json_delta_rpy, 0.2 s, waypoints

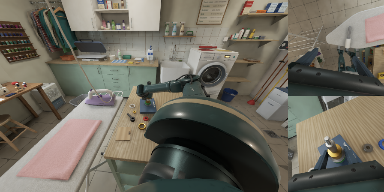R 408 -678 103, 14 -70 -70, -98 -20 1, 49. L 436 321 427, 0 0 -100, 0 -100 0, 110. Base. Head -58 33. Camera 76 -76 565, 44 -71 -55, -85 -53 0

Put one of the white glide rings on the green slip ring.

{"right": {"position": {"x": 0.0, "y": 0.2, "z": -33.0}, "rotation": {"roll": 0.4, "pitch": 0.2, "yaw": 0.2}, "grip": 0.36}, "left": {"position": {"x": 0.1, "y": -0.1, "z": -0.8}}, "base": {"forward": 0.4, "left": 0.0, "turn_left": 0.0}, "head": {"pan": 0.4, "tilt": 0.0}}
